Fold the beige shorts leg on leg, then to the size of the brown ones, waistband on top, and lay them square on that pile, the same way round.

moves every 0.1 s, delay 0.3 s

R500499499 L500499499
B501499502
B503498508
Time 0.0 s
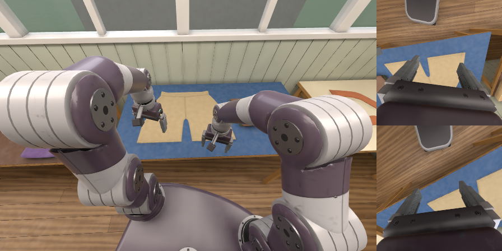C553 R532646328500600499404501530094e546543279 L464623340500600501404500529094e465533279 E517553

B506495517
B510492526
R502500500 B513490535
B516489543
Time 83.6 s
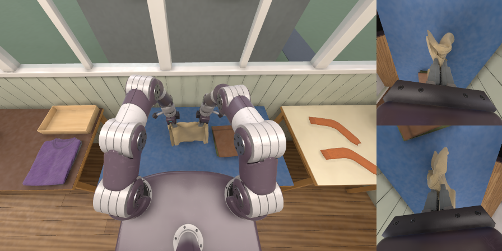C559 R521696372486599500501500400010e537588326 L480696371514599500498501600007e466582331 E500558

hold
hold
hold
hold
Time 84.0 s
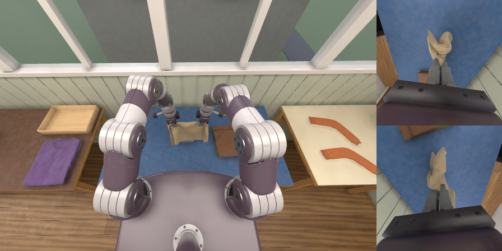C559 R521695372486599500501500400010e537587326 L480696371514599500498500600007e466582331 E500558

hold
hold
hold
hold
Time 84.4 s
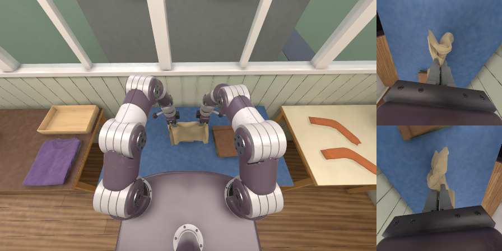C559 R521695372486599500501500400010e537587326 L480696371514599500498500600007e466582331 E500558

hold
hold
hold
hold
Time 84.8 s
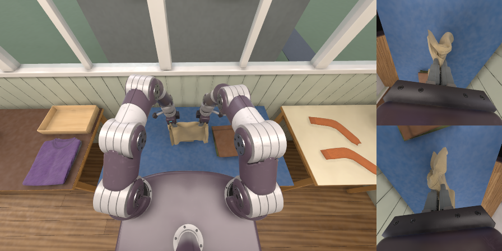C559 R521695372486599500501500400010e537587326 L480696371514599500498500600007e466582331 E500558

hold
hold
hold
hold
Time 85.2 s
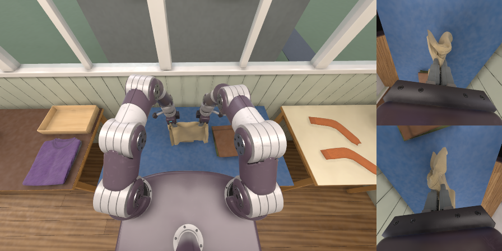C559 R521695372486599500501500400010e537587326 L480696371514599500498500600007e466582331 E500558

hold
hold
hold
hold
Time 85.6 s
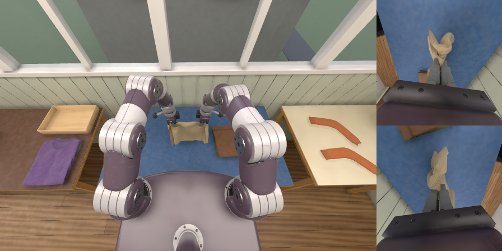C559 R521695372486599500501500400010e537587326 L480696371514599500498500600007e466582331 E500558

hold
hold
hold
hold
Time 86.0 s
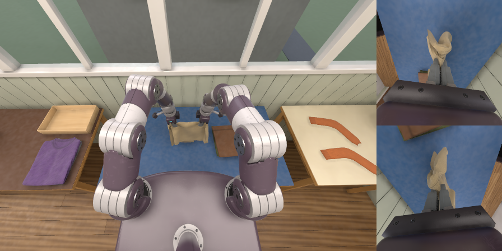C559 R521695372486599500501500400010e537587326 L480696371514599500498500600007e466582331 E500558

hold
hold
hold
hold
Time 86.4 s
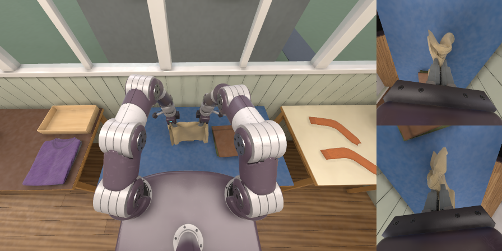C559 R521695372486599500501500400010e537587326 L480696371514599500498500600007e466582331 E500558

hold
hold
hold
hold
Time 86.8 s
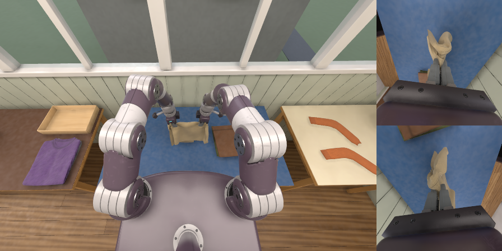C559 R521695372486599500501500400010e537587326 L480696371514599500498500600007e466582331 E500558

hold
hold
hold
hold
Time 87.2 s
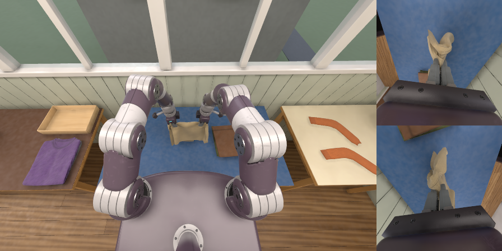C559 R521695372486599500501500400010e537587326 L480696371514599500498500600007e466582331 E500558

hold
hold
R500498501502500499500 L500498501502500500500
R500497503503500499500 L500498503504500500500
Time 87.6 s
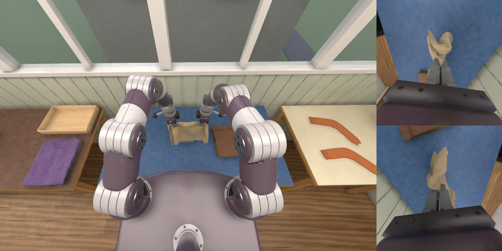C559 R521695372486599500501500400010e537587326 L480696371514599500498500600007e466582331 E500558

R501497505504500499500 L500497505505500501500
R501497506505500499500 L501496507505500501500
R501496508506501499500 L501496508506500501500
R501495509507501499500 L501496510507500502500
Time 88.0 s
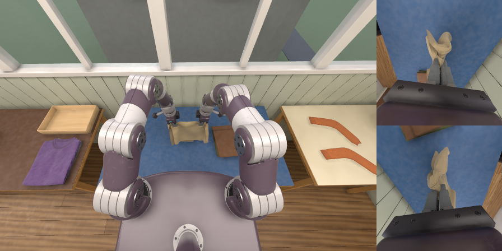C559 R521695373487599502501502400010e537587326 L481696372513599503498497600007e466581331 E500558

R501495510508501498500 L500496511507501502500
R501495511508500498500 L500495512508501502500
R501495513508500498500 L500495513508500502500
R501494514509501498500 L500494514509500502500
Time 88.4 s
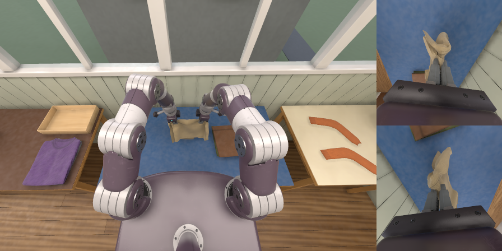C559 R521694377488599511500511401009e537586325 L481695377511599512498488599007e467581330 E500558

R501493515510501498500 L500494516510500502500
R500493516510501498500 L500493517510500502500
R500492517510500499500 L501492517510501501500
R500492518510500500500 L501491518511501500500
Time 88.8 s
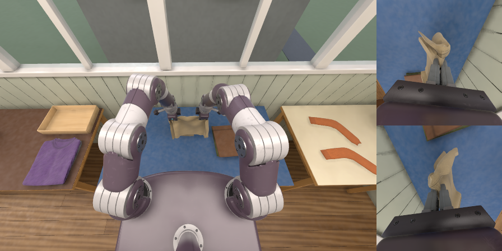C559 R522692383491597523500523403009e536585324 L481693383509597524499476597007e468580329 E500558

R501491520511500501500 L500491520511500499500
R501491521511500501500 L499491521511500499500
R500491520511499501500 L499492521511501499500
R500493520512499501500 L499494520511501499500
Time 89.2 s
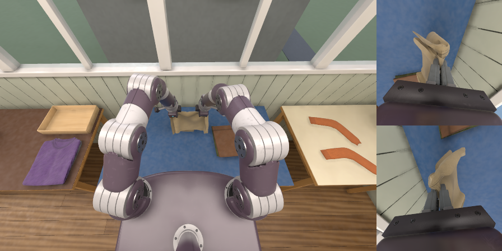C559 R522690390493593535500535406009e536585324 L481690390508593536500464593007e469580329 E500558

R500494519512499501500 L499494519511501498500
R500495518511499501500 L500495519512501498500
R501496517511500501500 L500496517511500499500
R501497516510500501500 L500497515510500499500
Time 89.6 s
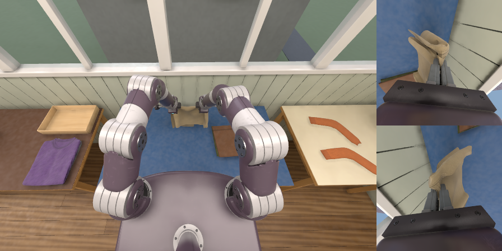C559 R522687400491587549500549413009e536587324 L481688400510586549501450587007e468581330 E500558

R501498513509500501500 L500497514509501499500
R500499511508500500500 L500499511508501500500
R500500509506500500500 L500501510506500500500
R500501508505500500500 L500502508506500499500
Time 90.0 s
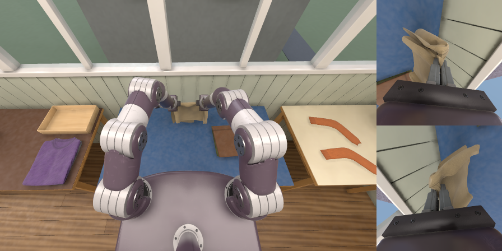C559 R522686408488577563500563422009e537591324 L481687408512577563500437577007e467585331 E500558

R501503507505500500500 L500502507505500500500
R500503506505499500500 L500503506505500500500
R500503504504499500500 L500502505505500500500
R500502504504500501500 L500503503504500499500
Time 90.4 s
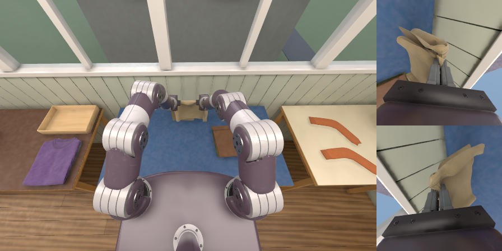C559 R522687413488572569500569428009e537595325 L481688413513571569500430572007e467589332 E500558

R501503502504500501500 L500502502503500499500
R501502501503500500500 L500502501502500500500
R500500500 L500500501
L500499500501500500500
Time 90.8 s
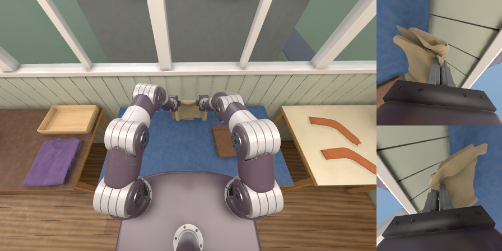C559 R522689416487568573500573432009e537599326 L481690415513567573500427568007e467593333 E500558

hold
hold
hold
hold
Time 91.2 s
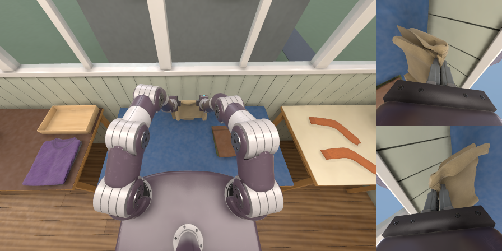C559 R522689416487567574500574433009e537601327 L481690416513566574500426567007e467594334 E500558

L500498498501500500500 B500496500
B499488502
B499478503
B498469505
R506499498 B498460506
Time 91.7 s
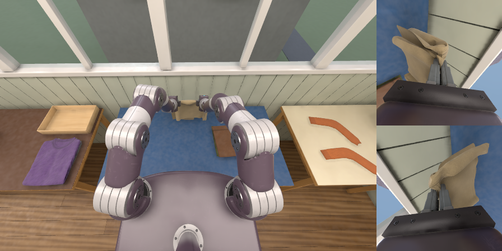C559 R522689416487567574500574433009e538600327 L481690416513566574500425567007e468594334 E500558

B498451507
B497444508
B497439509
B497435509
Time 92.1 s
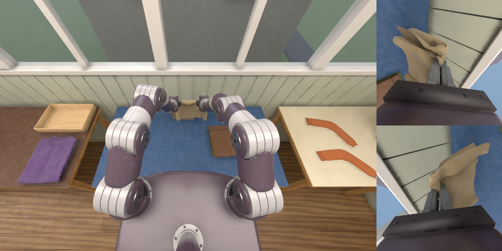C559 R523689416488567574500574433009e539600327 L482690416513566574500425567007e469594334 E500558

B497432510
B496431510
B496431510
B497432509
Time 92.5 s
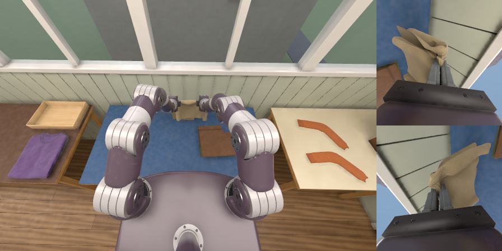C559 R522690416487567574500574433009e541601327 L481690416513566574500425566007e471594333 E500558

B497436509
B497441509
B497447508
B498454506
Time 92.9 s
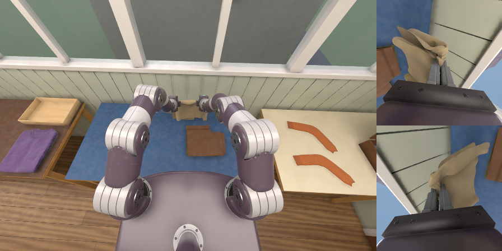C558 R522689416487566574500574433009e537601327 L481690416513566574500425566007e467594334 E500558

B498462505
B499471504
B499481503
L497499499 B499491502
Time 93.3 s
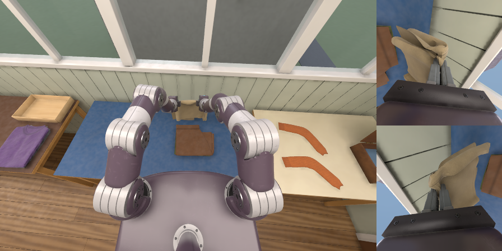C559 R521690416487567574500574433009e538601327 L481690416513566574500425567007e468594334 E500558

hold
hold
hold
hold
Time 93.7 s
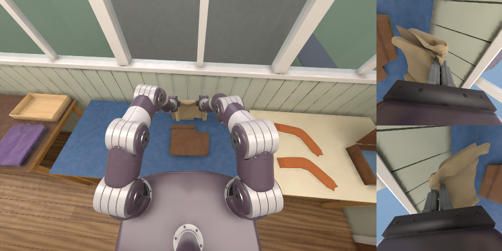C559 R521690416487567574500574433009e535601327 L480690416513566574500425567007e465594334 E500558

hold
hold
hold
hold
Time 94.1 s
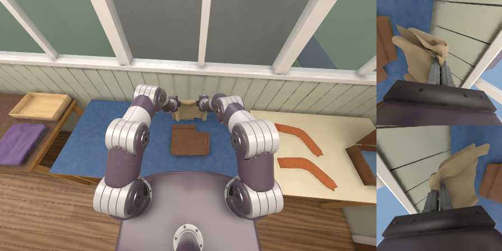C559 R522690416487567574500574433009e538601327 L481690416513566574500425567007e468594334 E500558

hold
hold
hold
hold
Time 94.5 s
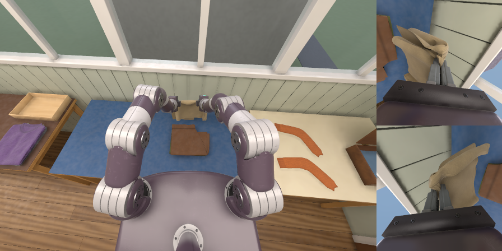C559 R522690416487567574500574433009e537601327 L481690416513566574500425567007e467594334 E500558

hold
hold
hold
hold
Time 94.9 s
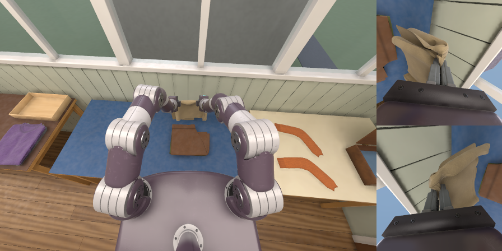C559 R522690416487567574500574433009e537601327 L481690416513566574500425567007e467594334 E500558

hold
R500501502 L500501502
R501503505501500500500 L501503505501500500500
R502505507502500500500 L502505507502500500500
R502505508 L502505508
R502506508502500500500 L502506508502500500500
